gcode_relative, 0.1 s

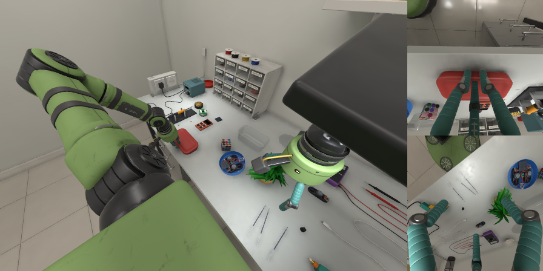R 345 54 246, 0 0 -100, 0 100 0, 102. L 270 519 26, 26 6 -96, -49 87 -7, 20. Camera 99 63 584, 42 54 -73, 79 -61 0

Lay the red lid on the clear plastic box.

T2 G91 G1 X-0.6 Y-0.7 Z7.0 A0.0 B0.0 C0.0 S0.0
